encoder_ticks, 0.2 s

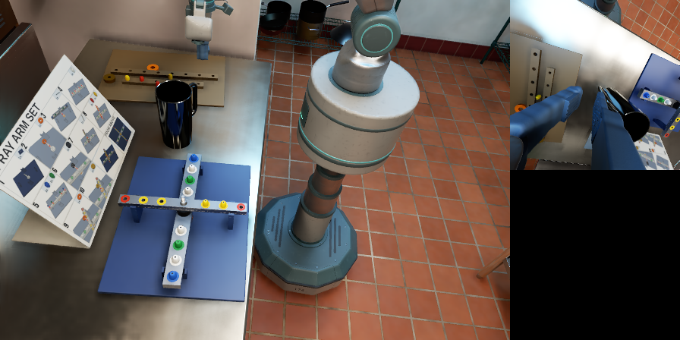R joints -3 23 115 12 44 -16, 504 58 1128, -3 14 -99, -17 98 14, 22. Torso joints 342. Base. Camera 266 1017 1777, 2 -65 -76, -98 -15 10
2016,2313,3351,2182,2547,1870,22,342,0,0,2048

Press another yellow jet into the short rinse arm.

2067,2370,3281,2169,2562,1830,22,342,0,0,2048
